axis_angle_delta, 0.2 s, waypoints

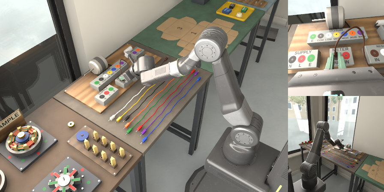R 720 49 887, 71 0 -70, 0 -100 0, 11. Base. Camera -49 845 1839, 44 -55 -71, -80 -60 -3

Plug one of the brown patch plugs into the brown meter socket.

position: 0.0 -0.1 -0.3; rotation: -0.20 0.85 -0.49 0.2; gripper: 2.6
base: 0.0 0.0 0.0
